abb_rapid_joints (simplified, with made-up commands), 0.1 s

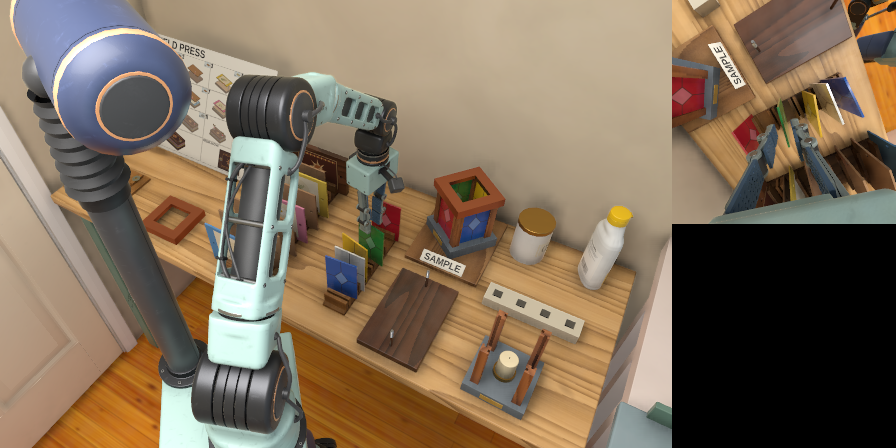R joints -70 37 -15 94 12 51 103, 306 450 963, 0 0 -100, -80 -60 1, 26. Torso joints 394. Base. Camera 117 -354 1846, 9 67 -73, 98 -17 -3
MoveAbsJ [-69.6,36.8,-15.5,93.7,11.9,51.5,102.9], v10, fine, tool0;
g_MoveTo 26.2;
Set_torso [393.7];
Set_base [0.0,0.0,0.0];

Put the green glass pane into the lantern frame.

MoveAbsJ [-69.9,38.4,-15.4,95.0,12.2,48.1,103.3], v150, fine, tool0;
g_MoveTo 0.2;
Set_base [-0.1,0.1,0.0];
